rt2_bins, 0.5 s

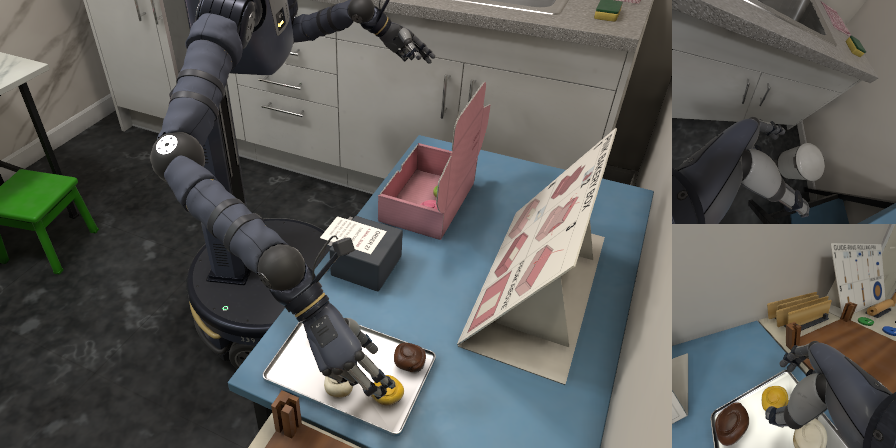R 452 -776 86, 56 19 -81, 38 -93 4, 63, tips 15 8 124, 23 86 125, 6 86 125, -10 40 66, -21 39 59. L 454 275 133, 73 -46 -50, -26 -87 42, 96, tips 15 12 123, 24 -105 124, 6 -106 125, -10 -40 66, -22 -39 60. Base. Camera 515 -1378 890, -15 75 -64, 98 17 -3

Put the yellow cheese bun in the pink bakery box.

0 137 132 91 128 125 128 68 128 128 128 128 128 128 128 128 128 128 128 128 128 128 128 128 128 128 128 128 128 0 128 128 128 128 128 128 128 128 128 128 128 128 128 128 128 128 128 128
